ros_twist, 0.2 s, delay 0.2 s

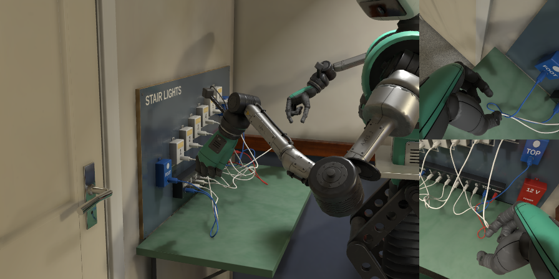R 338 -446 1048, -7 50 -87, 100 -1 -9, 14, tips 14 26 124, 15 67 126, 6 43 74, -10 40 66, -21 39 59. L 485 143 1014, 22 -66 -71, -47 -71 52, 14, tips 16 -26 124, 15 -68 126, 6 -43 73, -10 -39 63, -21 -39 57. Base. Camera 102 1349 1389, 29 -93 -23, -95 -30 1

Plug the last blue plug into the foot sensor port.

right_twist: {linear: {x: 0.000, y: 0.000, z: 0.000}, angular: {x: 0.00, y: 0.00, z: 0.00}}
right_gripper: {position: 0.014}
right_thumb: {thumb_x: 0.000, thumb_y: 0.000, thumb_z: 0.000}
right_index: {index_x: 0.000, index_y: 0.000, index_z: 0.000}
right_middle: {middle_x: 0.000, middle_y: 0.000, middle_z: 0.000}
right_ring: {ring_x: 0.000, ring_y: 0.000, ring_z: 0.000}
right_little: {little_x: 0.000, little_y: 0.000, little_z: 0.000}
left_twist: {linear: {x: -0.011, y: 0.004, z: 0.002}, angular: {x: -0.01, y: -0.02, z: -0.06}}
left_gripper: {position: 0.014}
left_thumb: {thumb_x: 0.000, thumb_y: 0.000, thumb_z: 0.000}
left_index: {index_x: 0.000, index_y: 0.000, index_z: 0.000}
left_middle: {middle_x: 0.000, middle_y: 0.000, middle_z: 0.000}
left_ring: {ring_x: 0.000, ring_y: -0.004, ring_z: 0.005}
left_little: {little_x: 0.000, little_y: 0.000, little_z: 0.000}
cmd_vel: {linear: {x: 0.000, y: 0.000}, angular: {z: 0.00}}
